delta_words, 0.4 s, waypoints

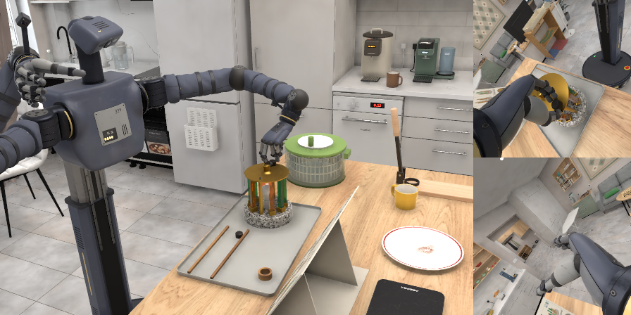R -369 220 959, 92 13 -37, -37 -5 -93, 96, tips 15 -12 123, 21 106 124, 4 106 125, -13 107 122, -28 104 102. L 85 671 1515, 0 100 0, 82 0 57, 24, tips 16 -26 125, 23 -67 125, 6 -65 125, -11 -43 56, -22 -42 51. Camera 866, -2 40 92, 100 6 0

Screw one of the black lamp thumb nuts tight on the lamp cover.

R up 1 away 1 tipaway 0 L left 1 up 1 away 2 ccw 46 open 9t499504500i500496500m500494500r500502508l501502505
